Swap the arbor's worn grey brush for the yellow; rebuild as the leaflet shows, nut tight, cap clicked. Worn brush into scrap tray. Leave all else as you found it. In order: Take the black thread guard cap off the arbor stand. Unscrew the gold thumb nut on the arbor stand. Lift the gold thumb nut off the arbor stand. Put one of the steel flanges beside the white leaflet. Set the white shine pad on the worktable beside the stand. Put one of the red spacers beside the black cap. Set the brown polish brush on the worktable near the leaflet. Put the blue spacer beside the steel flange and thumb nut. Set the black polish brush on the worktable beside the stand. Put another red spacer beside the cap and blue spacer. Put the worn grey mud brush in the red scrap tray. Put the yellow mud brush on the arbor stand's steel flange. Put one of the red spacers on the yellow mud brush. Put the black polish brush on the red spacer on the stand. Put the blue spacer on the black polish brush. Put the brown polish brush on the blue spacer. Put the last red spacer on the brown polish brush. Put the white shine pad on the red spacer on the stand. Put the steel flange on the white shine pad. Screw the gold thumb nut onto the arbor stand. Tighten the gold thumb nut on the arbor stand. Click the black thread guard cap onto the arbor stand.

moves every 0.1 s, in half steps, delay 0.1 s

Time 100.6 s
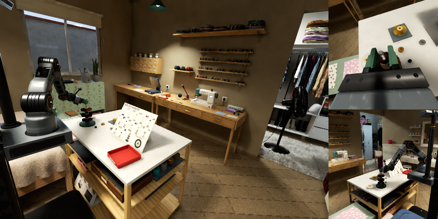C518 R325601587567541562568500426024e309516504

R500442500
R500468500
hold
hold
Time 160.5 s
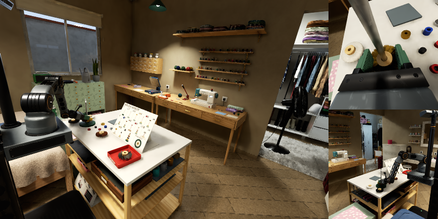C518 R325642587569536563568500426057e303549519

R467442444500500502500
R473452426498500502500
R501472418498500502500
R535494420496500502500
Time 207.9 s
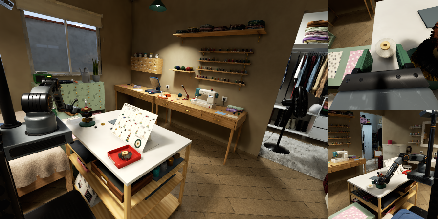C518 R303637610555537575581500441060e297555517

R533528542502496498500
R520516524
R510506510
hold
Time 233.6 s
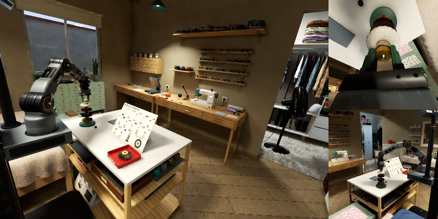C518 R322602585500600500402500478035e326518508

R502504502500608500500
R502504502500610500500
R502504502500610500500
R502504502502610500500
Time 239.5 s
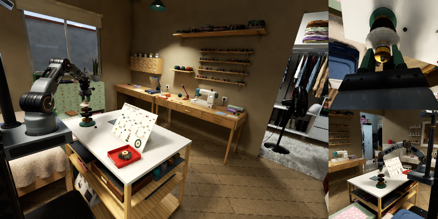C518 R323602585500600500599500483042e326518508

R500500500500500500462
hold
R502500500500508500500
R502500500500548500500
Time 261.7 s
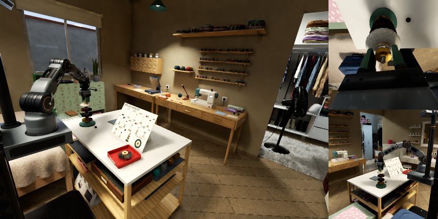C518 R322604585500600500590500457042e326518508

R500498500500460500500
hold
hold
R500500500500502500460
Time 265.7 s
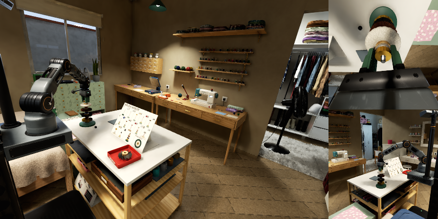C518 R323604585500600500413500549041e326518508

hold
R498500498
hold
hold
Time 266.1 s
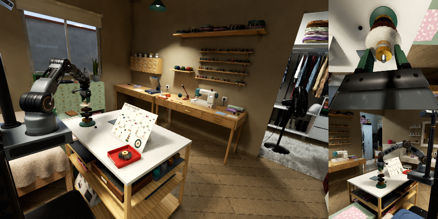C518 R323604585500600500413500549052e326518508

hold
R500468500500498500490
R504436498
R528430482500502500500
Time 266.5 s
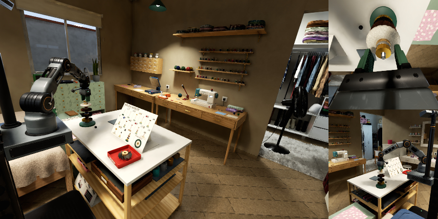C518 R322599585500600500413500549052e326517507

R558446465
R577470453500502500500
R583494449
R579526451500502500500
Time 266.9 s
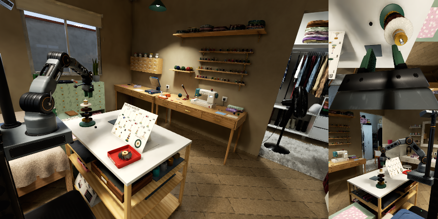C518 R335589577500600500413500550042e330509499

R569556459
R548580471498502498500
R526594484
R510602494500502500500
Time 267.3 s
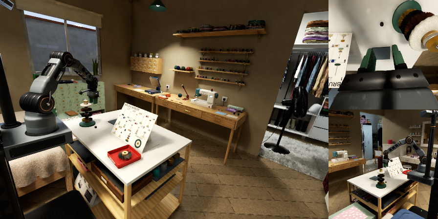C518 R348603569500600500414500551042e336507497

R504604498
R502604498500502500500
R500604500
R500604500500502500500
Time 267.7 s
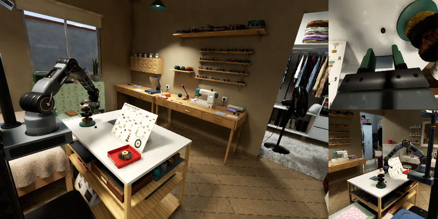C518 R349626568500600499415500552042e339517506

R500600500502502500500
R500580500502502500500
R500558500
R500530500
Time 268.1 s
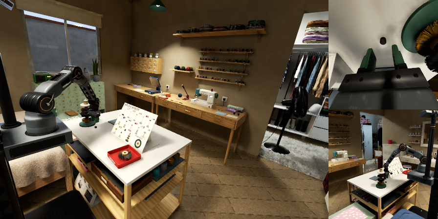C518 R349646568500600500416500554042e340530515

R500510500
hold
R500500500
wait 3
R500524500
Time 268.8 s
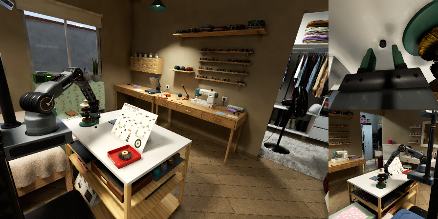C518 R349649568500600500416500554042e340533516

R502548500
R502552500
R500542500
R500522498
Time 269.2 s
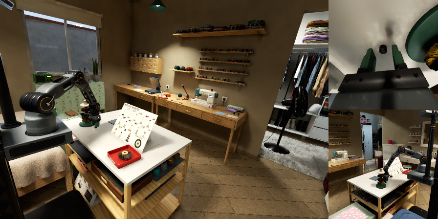C518 R350657568500600500416500554042e341539519

hold
R500500500
R500500500500500500460
R500500500500500500460
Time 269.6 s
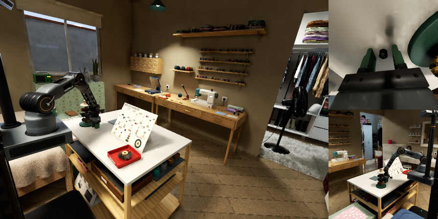C518 R349660568500600500416500554042e341541520

R500500500500500500460
R500500500500500500460
hold
hold
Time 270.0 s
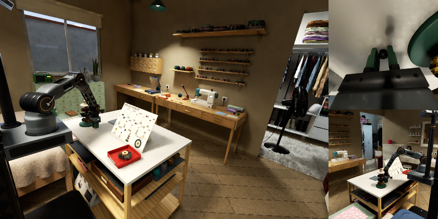C518 R349660568500600500416500554020e341541520

hold
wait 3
R500470500
R500436500500498500500
R502414498500494500500
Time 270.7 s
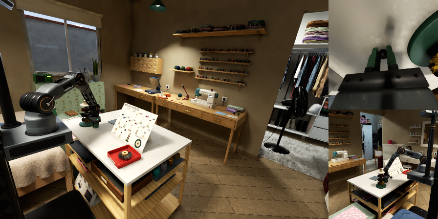C518 R349658568500600500416500554019e341539519

R502406498500488500500
R502400498498482500500
R504400498498480500500
R504400498500480500500
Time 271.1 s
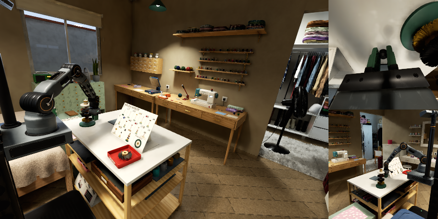C518 R350637568500600500411500546019e340524512

R502400498500482500500
R498400500498480500500
R492402504498478500500
R478408514500476500500
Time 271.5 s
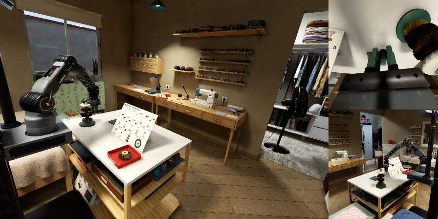C518 R350615568500600500405500532019e338512502

R462416524500476500500
R444432535498476500500
R429448543500476500500
R421464549500478500500
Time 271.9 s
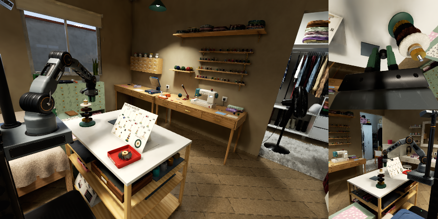C518 R342596573500600500401500514019e334507498

R421476549500480500500
R433488539500484500500
R452492527500488500500
R476496516
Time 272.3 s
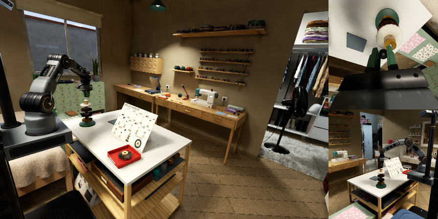C518 R326590583501600499400501498019e327512503

R492498506
hold
R500500500
hold
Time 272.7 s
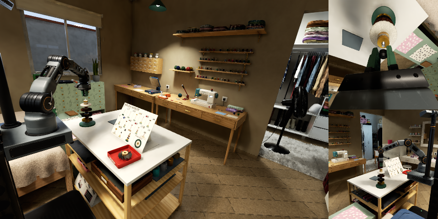C518 R322589585500600500400500496019e326514504

hold
hold
R500520500
R500540500
R502536500
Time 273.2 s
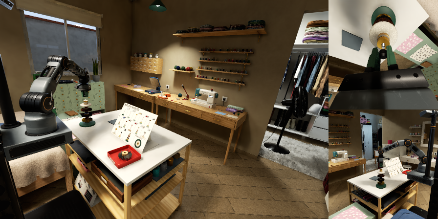C518 R322593585500600499400500496019e326514505

R502522500
R500516500
R500514500
R500512500
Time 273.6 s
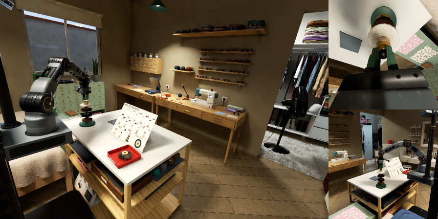C518 R322598585500600499400500496019e326516507

R500516500
R500520500
R502522500
R502524500
hold
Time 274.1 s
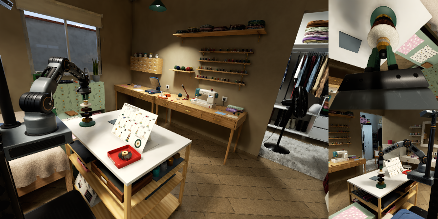C518 R322598585500600500400500496019e326516507

hold
R500522500498500500500
hold
R500516500
R500508500
R502500500
R502496500
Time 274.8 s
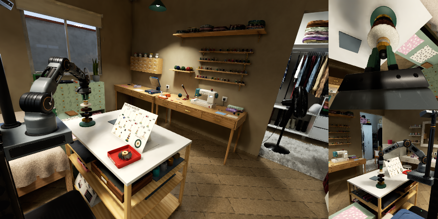C518 R322598585500600500400500496019e326516507

R502494500
hold
hold
R500494500500500500519
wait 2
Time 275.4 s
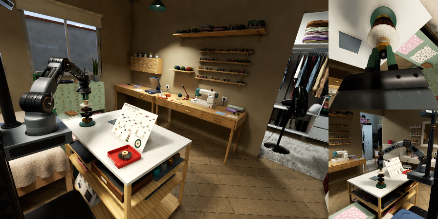C518 R322598585500600500400500496019e326516507

hold
hold
hold
hold
hold
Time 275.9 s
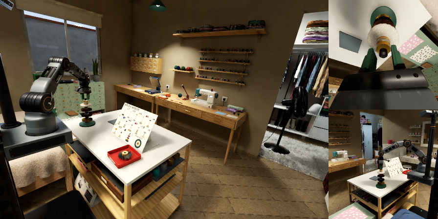C518 R322598585500600500400500496038e326516506

R500468498
R502436490500500500540
R503432458500500500540
R505444428500500500540
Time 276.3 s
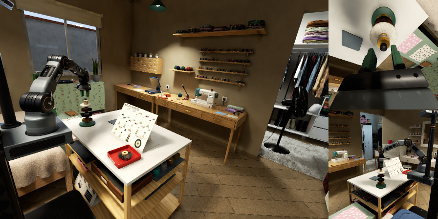C518 R322589583500600500400500496038e326513504

R505456410500500500540
R507466404500500500540
R505474418500500500540
R505480438498500500540
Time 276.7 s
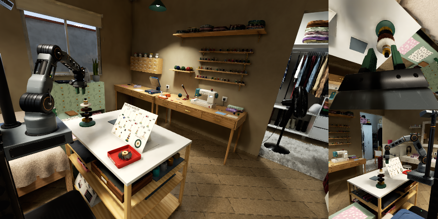C518 R323579564500600501400500496038e327499487

R502490468498500500539
R500498490
hold
hold
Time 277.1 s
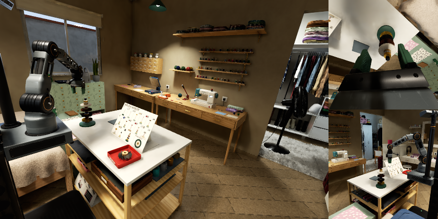C518 R324577558500600500400500496072e327495479

hold
hold
hold
hold
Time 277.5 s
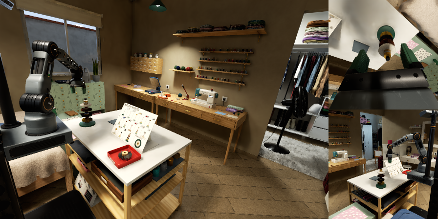C518 R324577558500600500400500496080e327495479

hold
hold
hold
hold
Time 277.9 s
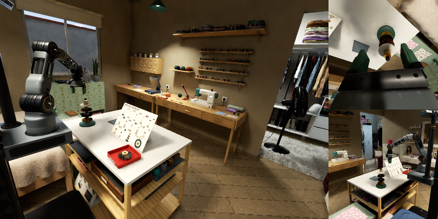C518 R324577558500600500400500496080e327495479

done
